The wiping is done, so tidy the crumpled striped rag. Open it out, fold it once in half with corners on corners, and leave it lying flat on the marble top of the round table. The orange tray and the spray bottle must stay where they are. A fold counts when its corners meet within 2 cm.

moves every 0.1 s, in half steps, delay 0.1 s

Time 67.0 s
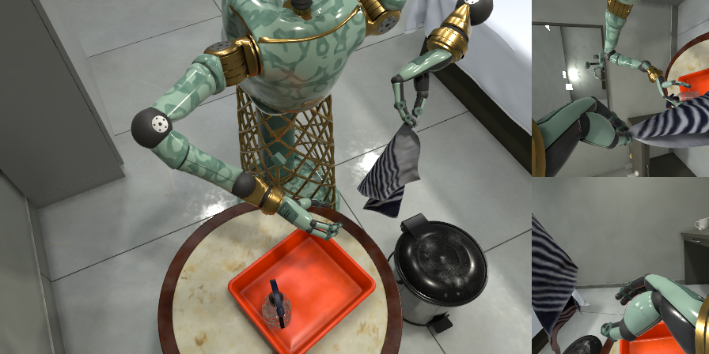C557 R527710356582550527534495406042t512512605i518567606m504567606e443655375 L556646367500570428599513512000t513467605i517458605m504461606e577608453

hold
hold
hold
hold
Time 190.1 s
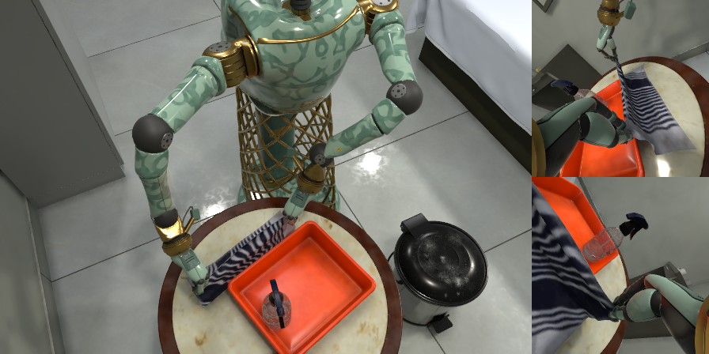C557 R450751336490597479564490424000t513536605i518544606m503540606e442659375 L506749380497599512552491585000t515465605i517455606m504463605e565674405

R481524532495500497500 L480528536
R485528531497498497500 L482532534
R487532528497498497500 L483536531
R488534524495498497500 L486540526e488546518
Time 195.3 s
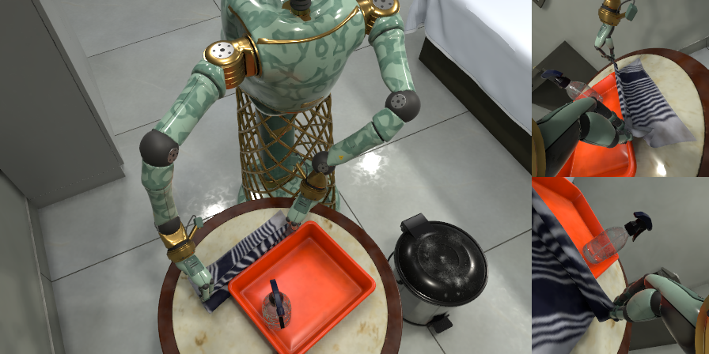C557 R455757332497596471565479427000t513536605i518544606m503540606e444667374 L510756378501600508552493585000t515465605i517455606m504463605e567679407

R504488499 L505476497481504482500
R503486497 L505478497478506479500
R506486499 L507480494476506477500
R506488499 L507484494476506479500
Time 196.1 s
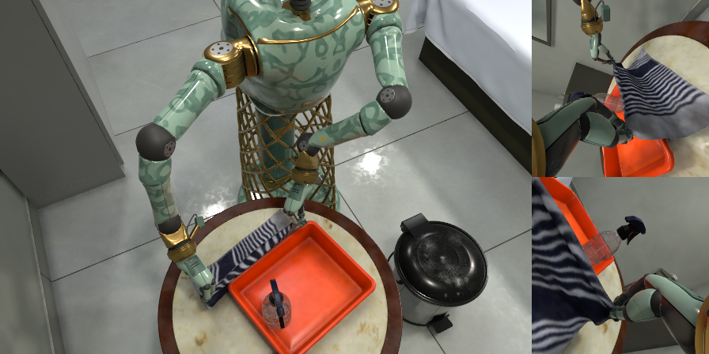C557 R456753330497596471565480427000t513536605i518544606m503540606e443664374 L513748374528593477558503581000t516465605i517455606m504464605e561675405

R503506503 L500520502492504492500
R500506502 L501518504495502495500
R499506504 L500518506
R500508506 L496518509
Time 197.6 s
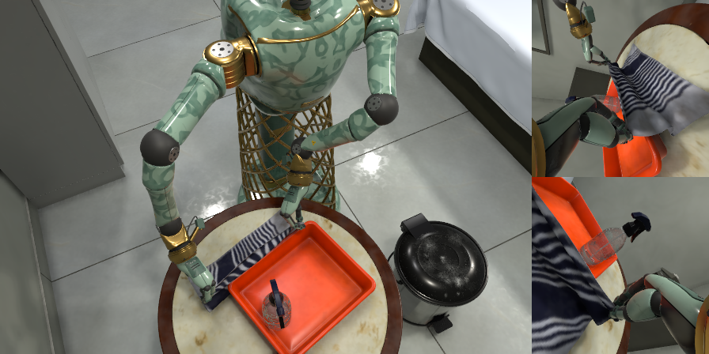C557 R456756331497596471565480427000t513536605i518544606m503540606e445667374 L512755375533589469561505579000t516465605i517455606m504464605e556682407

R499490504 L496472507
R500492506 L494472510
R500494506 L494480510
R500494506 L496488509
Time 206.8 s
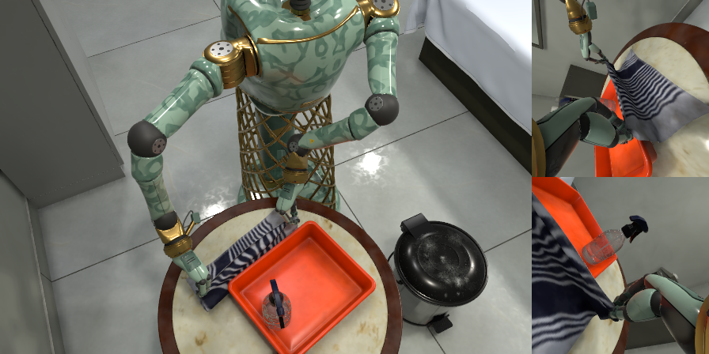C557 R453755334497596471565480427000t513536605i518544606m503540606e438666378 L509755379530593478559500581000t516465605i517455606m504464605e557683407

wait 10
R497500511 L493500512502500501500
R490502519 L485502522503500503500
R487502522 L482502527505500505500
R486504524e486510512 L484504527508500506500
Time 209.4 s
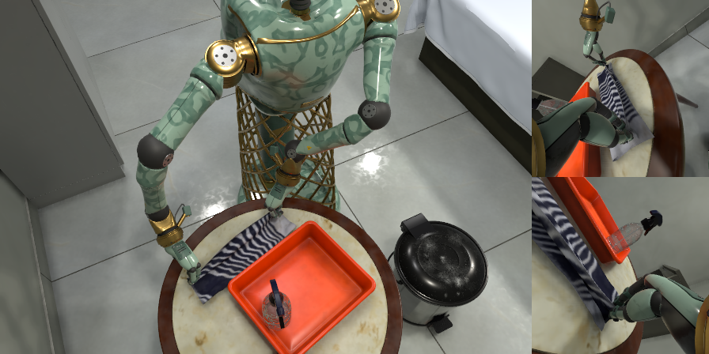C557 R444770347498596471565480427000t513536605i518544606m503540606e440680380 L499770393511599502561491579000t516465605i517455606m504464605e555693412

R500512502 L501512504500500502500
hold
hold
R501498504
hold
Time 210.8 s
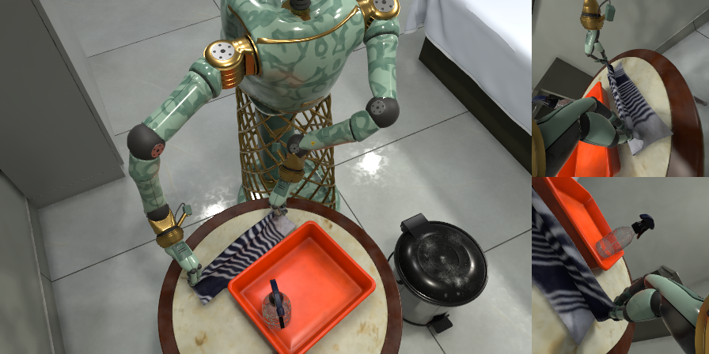C557 R446760342497596471565480427000t513536605i518544606m503540606e436670380 L502759389515599498558493581000t516465605i517455606m504464605e558686409

R522466472e496478501 L521468470487494491500
R519474470 L525476467487496491500
R521480468 L527482462487496491500
R523484467 L531486459489494490500
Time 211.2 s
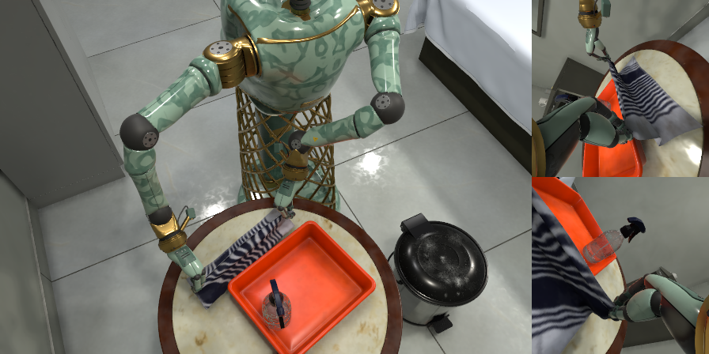C557 R451752334497596471565480427000t513536605i518544606m503540606e436663380 L508751380523597488554497584000t516465605i517455606m504464605e560680406

R521488470 L529490461492496492500
R517490477 L523492469492498494500
R512494491 L511496487493498496500
R505498503 L499500504
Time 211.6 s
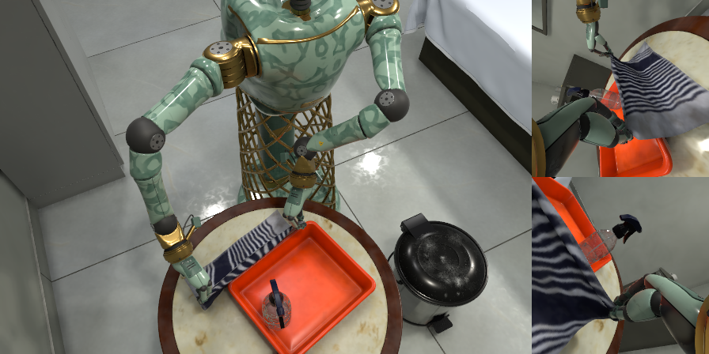C557 R455750328497596471565480427000t513536605i518544606m503540606e439663377 L514749372529594483552500586000t516465605i517455606m504464605e561678406

R501504510 L492504517
R499506513 L489508523
R499508511 L491510523
R499510511 L494510516
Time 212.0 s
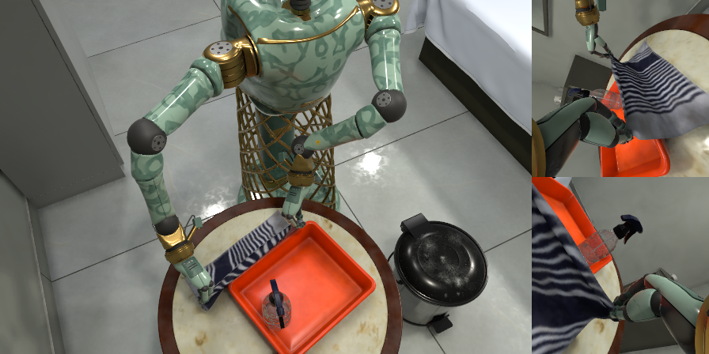C557 R455751329497596471565480427000t513536605i518544606m503540606e439664377 L512750374529594482552500586000t516465605i517455606m504464605e559679406

R499512511 L495514514
R501512510 L497516511
L498510509
R501500504
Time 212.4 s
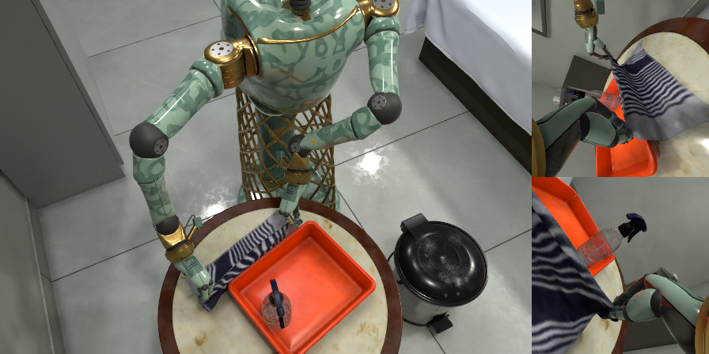C557 R455754330497596471565480427000t513536605i518544606m503540606e439666377 L511753377529594482552500586000t516465605i517455606m504464605e558681407

hold
hold
hold
R499500504 L500500502500498500500
R497508511 L500508508503492505500
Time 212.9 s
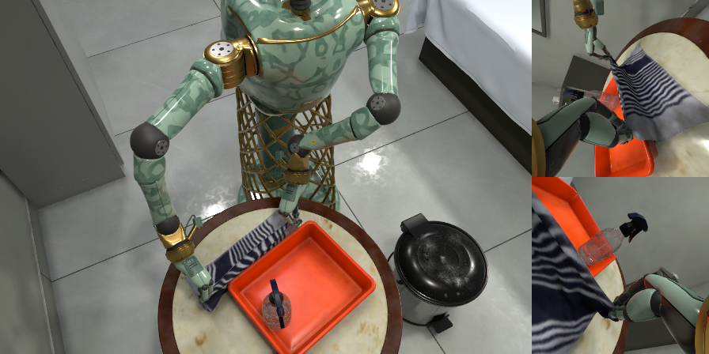C557 R454755331497596471565480427000t513536605i518544606m503540606e440666377 L510754377529594482551500586000t516465605i517455606m504464605e557682407

R492514517 L498518517505488511500
R490518519 L497520519505486511500
R492516518 L498518515507486511500
R495508512 L499510511504490507500
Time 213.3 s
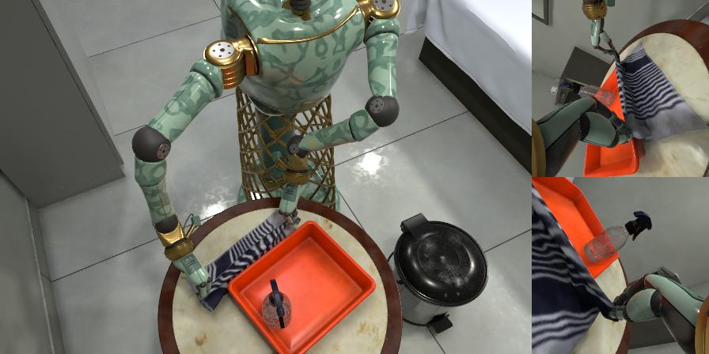C557 R452759334497596471565480427000t513536605i518544606m503540606e440669377 L509757381524596489543500590000t516465605i517455606m504464605e557685408

hold
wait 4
R501498504
hold
R496504509500500502500 L496506507502504501500
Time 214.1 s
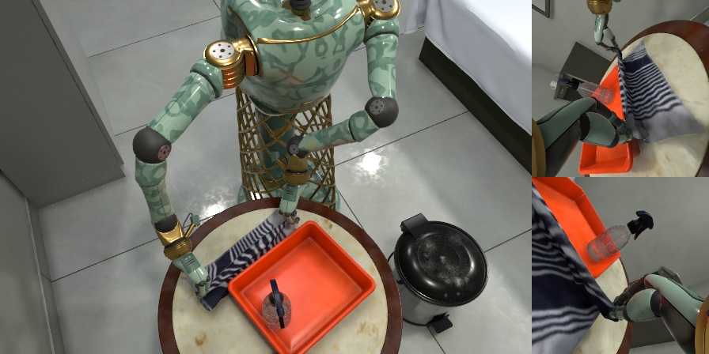C557 R452759334497596471565480427000t513536605i518544606m503540606e440670377 L509758381522597490540500591000t516465605i517455606m504464605e557686409

R490514517503500503500 L490516517505506505500
R487520522505502503500 L487520522506506507500
R488520524505502505500 L487522522506508509500
R488520524505500505500 L487524522508510508500e502520510
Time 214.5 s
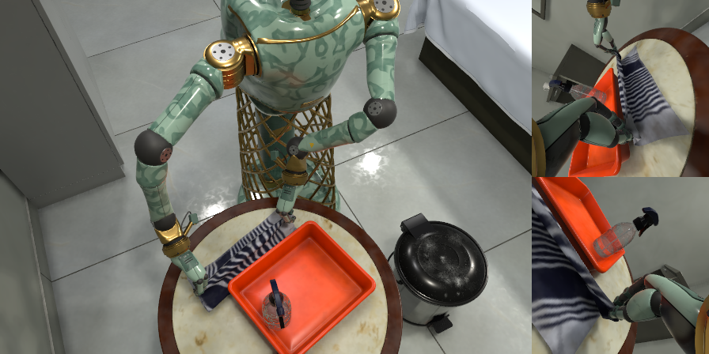C557 R449763338495596474565483426000t513536605i518544606m503540606e440672377 L506762385518598493544498590000t516465605i517455606m504464605e557688410

R486522524505502505500 L489524521508510508500
R488522524505502505500 L488524519508510508500
R487520522505502505500 L487524520508508508500
R489518521 L487520520508506506500
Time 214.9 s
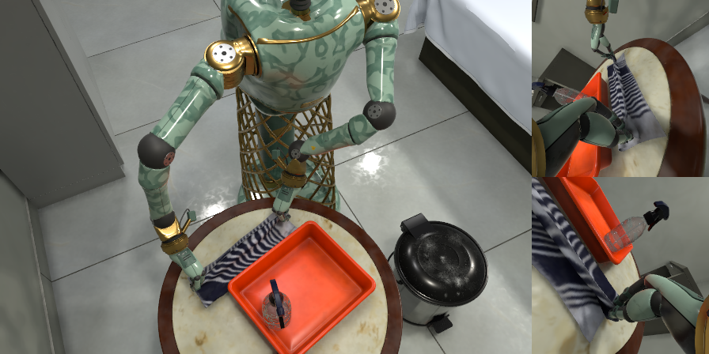C557 R446768343492597478564488424000t513536605i518544606m503540606e440675378 L503767389512599499551495586000t516465605i517455606m504464605e558692412

R490516519503500503500 L488518519507506504500
R492512517505502505500 L492516517505506503500
R493508512505502505500 L493512512503504503500
R496504509505500503500 L496506507
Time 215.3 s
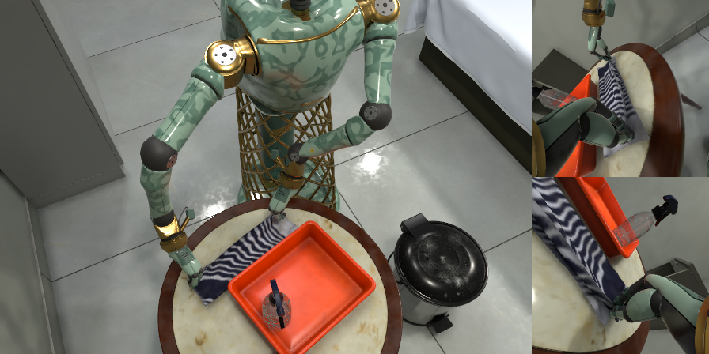C557 R444772346489598481564493423000t513536605i518544606m503540606e441678378 L501772393509600503555493583000t516465605i517455606m504464605e556694413

R499500504502500501500
hold
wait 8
R503498503
R504498507 L499500504
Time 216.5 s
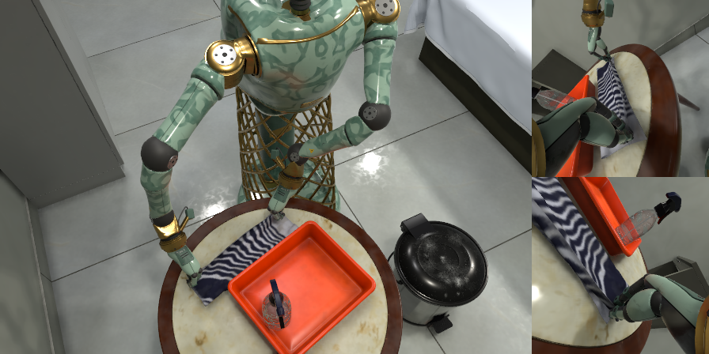C557 R443772347488598483564495423000t513536605i518544606m503540606e441678378 L500772393508600503555493583000t516465605i517455606m504464605e556695414

R505498511t501513495 L497500505i500512496
R502498510t500507497i499497498m500500499 L499498504t498493497i501507498m499497500
R500498506t500496499i500505500m500510500 L501498506t497504499i501495500m499488501
R499498504t500488499i500511500m500513500 L503498505t497511500i500493499m499483501
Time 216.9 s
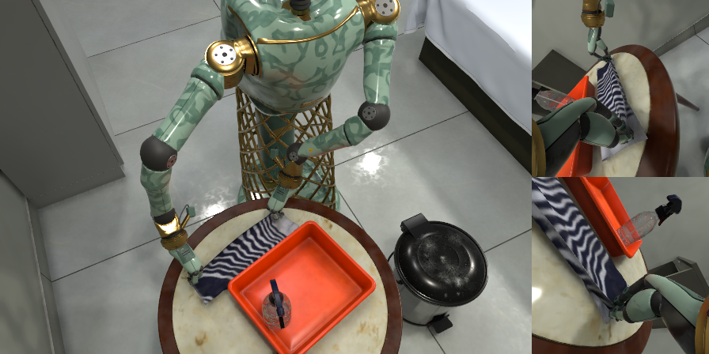C557 R444772348488598483564495423000t513536605i518544606m503540606e441678378 L500772393508600503555493583000t516466605i518455606m504463604e556695414

R500496506t500486500i500511500m501512500 L503498505t497512500i500489500
R498496507m501510500 L503498505i500488499m500490500
R497494503t500495500m500505500 L506496507t499504500i500493499
R488482495i500501500 L514484513t500501500i500498499
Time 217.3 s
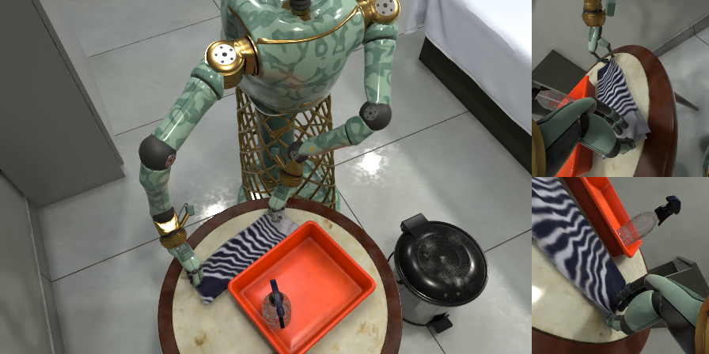C557 R443772349488598483564495423019t513523605i518555605m504554606e440677379 L500771394508600503555493583019t513477605i518445606m503446605e556695414

R480468485 L522468521
R474452480 L529454524
R472440478e472454513 L531442525
R472434478 L532436527
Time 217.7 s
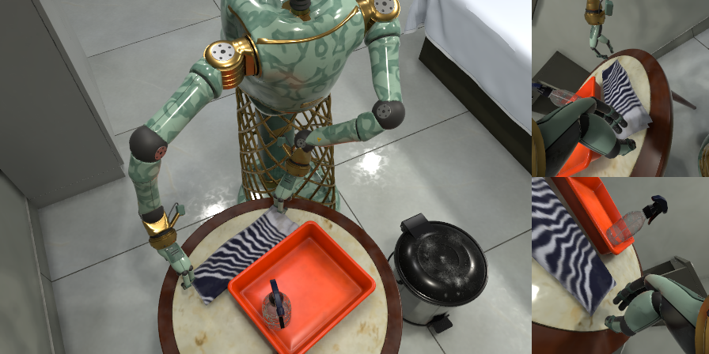C557 R438764345488598483564495423020t513523604i518556606m503556606e437671379 L505763398508600503555493583020t513477605i518444605m503445605e563691412

R474430480 L531432525
R479430481 L528434520
R483434482 L525436516
R485440483 L522442515
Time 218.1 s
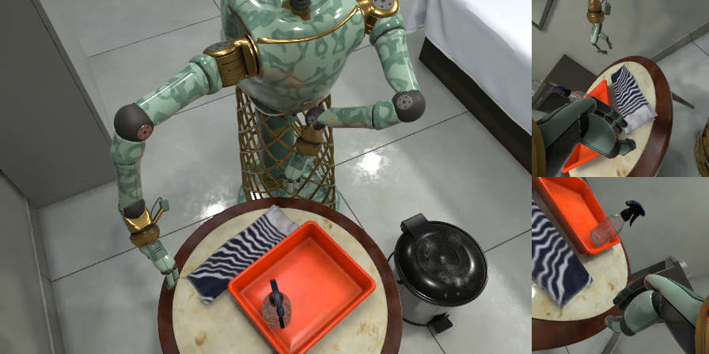C557 R432747340488598483564495423020t513523604i518556606m503556606e434656382 L512746403507600503555493583020t513477605i518444605m503445605e573680408

R488446486 L519452512
R491456490 L515460509
R494466491 L512468507
R497480497 L506484507
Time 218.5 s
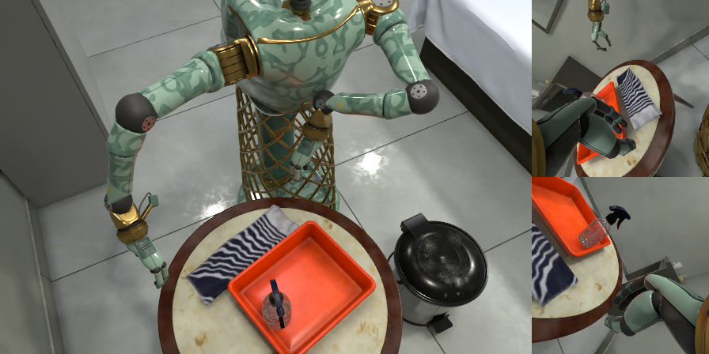C557 R429738337488598483564495423020t513523604i518556606m503556606e437650380 L515738405508600503555493583020t513477605i518444605m503445605e576675407

hold
L500500502
hold
hold
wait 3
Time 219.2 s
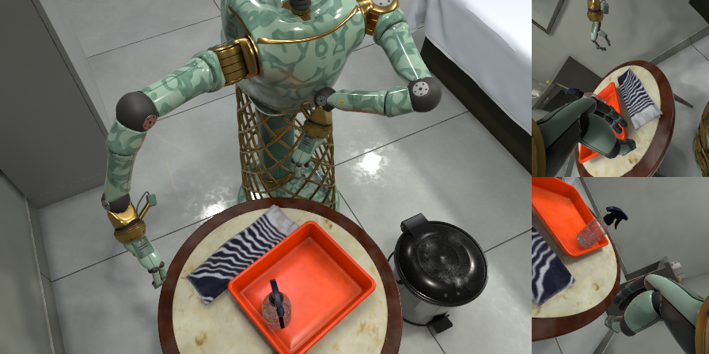C557 R429737337488598483564495423020t513523604i518556606m503556606e438649380 L516736405508600503555493583020t513477605i518444605m503445605e576673407

R503500503
hold
R501498504
hold
R510506508 L497510497
R522522515 L486524487
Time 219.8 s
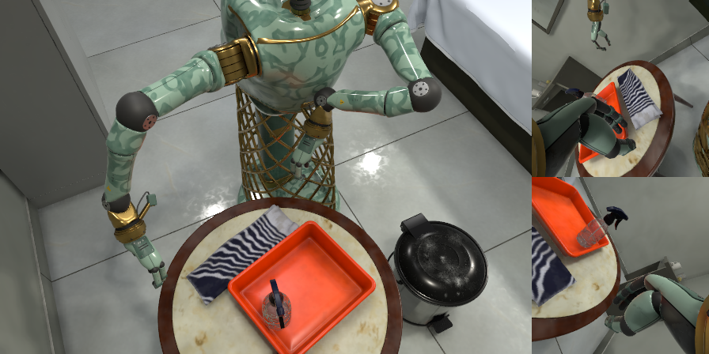C557 R429737337488598483564495423020t513523604i518556606m503556606e438649380 L516736405508600503555493583020t513477605i518444605m503445605e576673407

R534536520 L476538477
R544546526 L469548469
R551554528e475542515 L468554465
R553556530e477548514 L466558463
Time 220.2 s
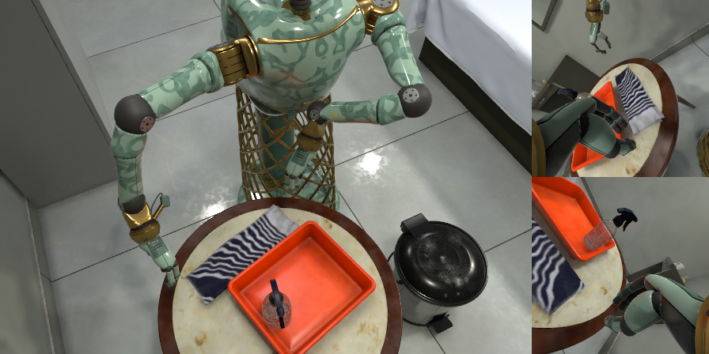C557 R436745340487598483564495423020t513523604i518556606m503556606e435653381 L511745400508600504555492583020t513477605i518444605m503445605e571678407

R551554530e492550502 L466558465e474520503
R551554528e513548486 L466558465e457538511
R541554524 L472558472
R529554517 L483556482
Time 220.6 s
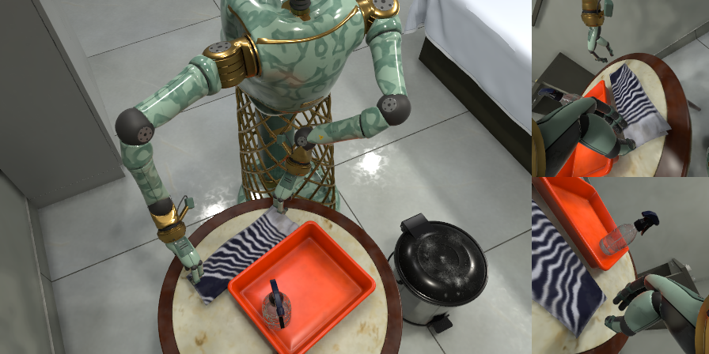C557 R448760347487598483564495423020t513523604i518556606m503556606e435666380 L502759391508600504555492583020t513477605i518444605m503445605e560688409

R518550512 L492550492
R508544506 L496542499
R503534503 L500532502
R501522504 L500524502
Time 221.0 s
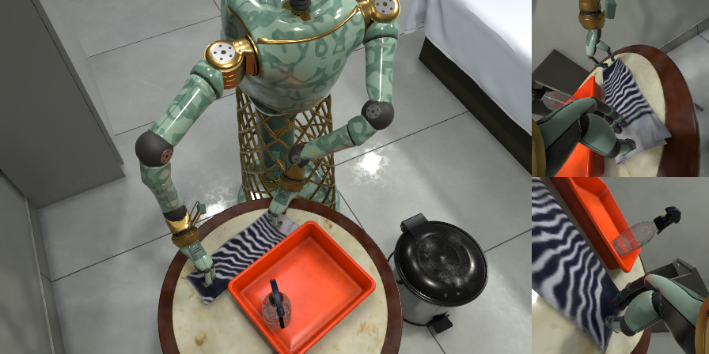C557 R451770348488598483564495423020t513523604i518556606m503556606e441674377 L501769389508600504555493583020t513477605i518444605m503445605e556693412

R500512500 L500514500
R497504495 L500504494
R494502493 L499502488
R492502492 L498500486
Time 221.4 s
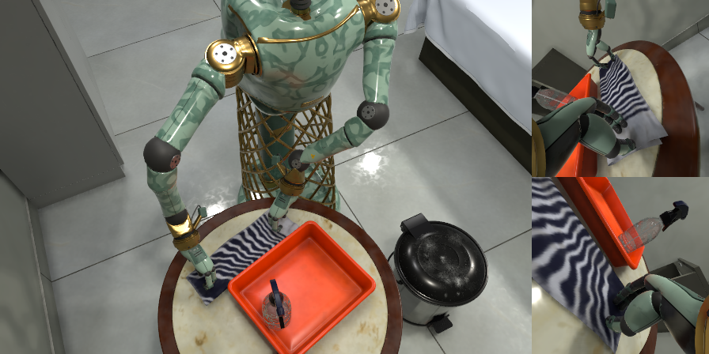C557 R451773348488598483564495423020t513523604i518556605m503556606e443678377 L501773388508600503555493583020t513477605i518444605m503445605e555695414

R492502492 L499500488
R494502493 L499500490
R495490495 L500486494e506502500
R498468499t500499501 L500464498e521492493
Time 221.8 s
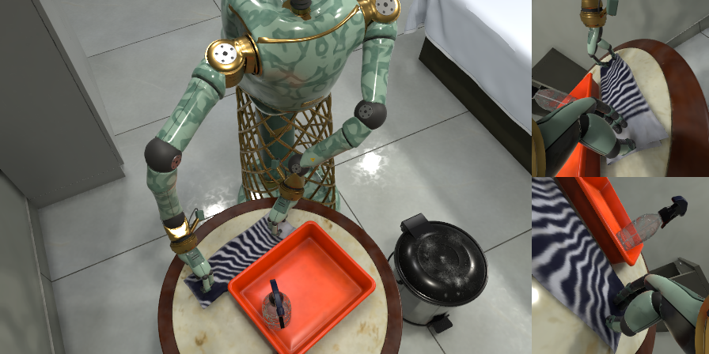C557 R449773346488598483564495423020t513523604i518556605m503556606e443678377 L500773385508600503555493583020t513477605i518445605m503445605e553694414

R493444498 L507444511
R484430494 L519432524
R473426490t500501500 L528430538
R463428485 L535432547
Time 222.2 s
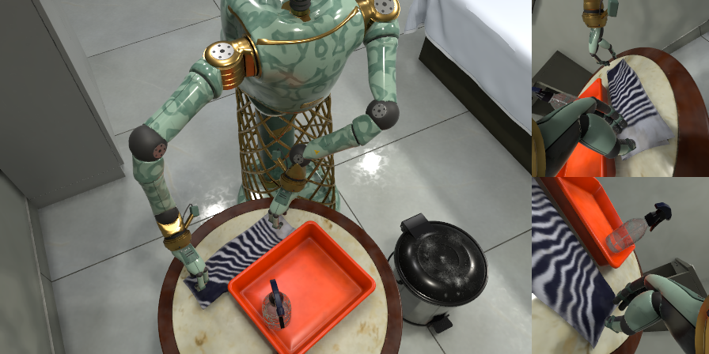C557 R447762344488598483564495423021t513522605i518556605m503556606e436668379 L502761386508600503555493583020t513477605i518444605m503445605e560689410

R458434482 L538438550
R456438480 L540442550
R458440482 L537446548
R464446487 L532452543
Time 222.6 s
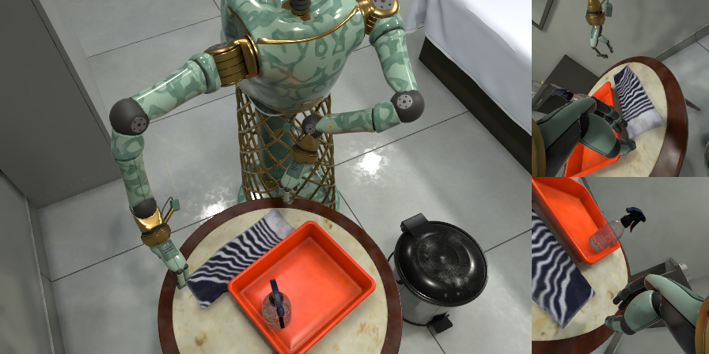C557 R438748340488598483564494423020t513523605i518556605m503556606e432656384 L509747397507600503556494583020t513477605i518444605m503445605e572681408

R470456489 L528460536
R477464489 L522468529
R484476494 L513480519
R494488500 L506492509
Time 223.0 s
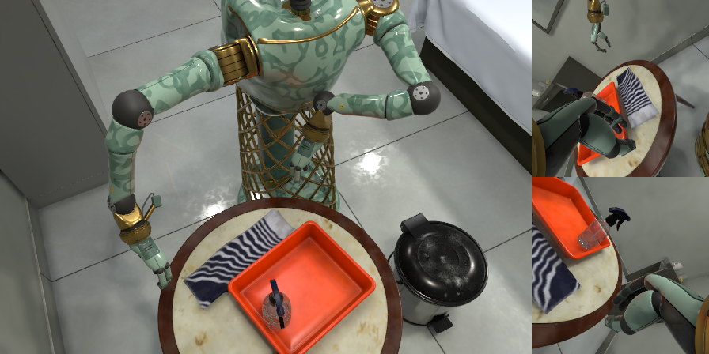C557 R431738336488598483564495423020t513523605i518556605m503556606e436649382 L516737404507600503556493583020t513477605i518444605m503445605e577676408

hold
hold
hold
hold
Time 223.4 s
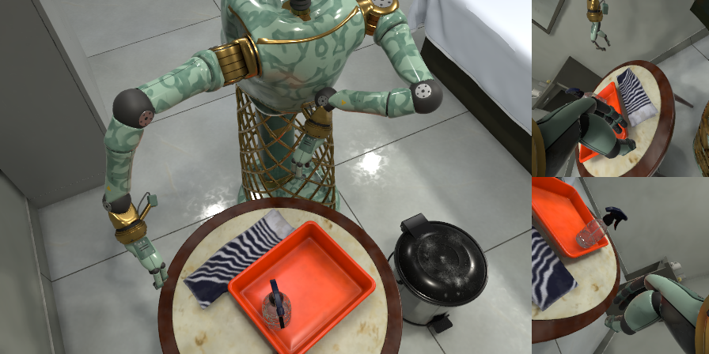C557 R430737336488598483564495423020t513523605i518556605m503556606e436649382 L516736405508600503555493583020t513477605i518444605m503445605e578675408

hold
hold
hold
hold
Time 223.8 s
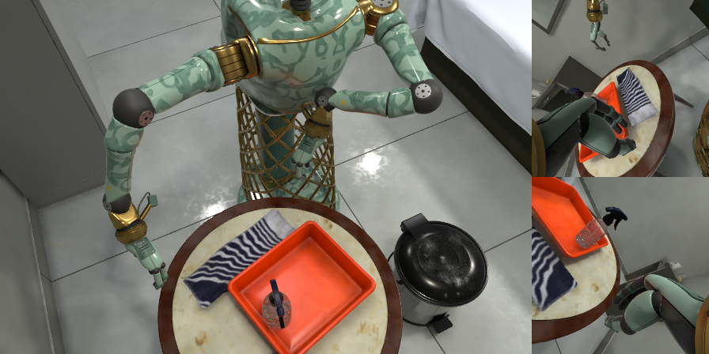C557 R430737336488598483564495423020t513523605i518556605m503556606e436649382 L516736405508600503555493583020t513477605i518444605m503445605e578675408

hold
hold
hold
hold
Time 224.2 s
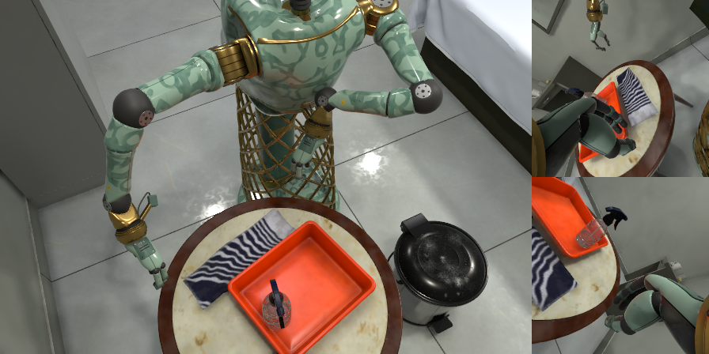C557 R430737336488598483564495423020t513523605i518556605m503556606e436649382 L516736405508600503555493583020t513477605i518444605m503445605e578675408

done
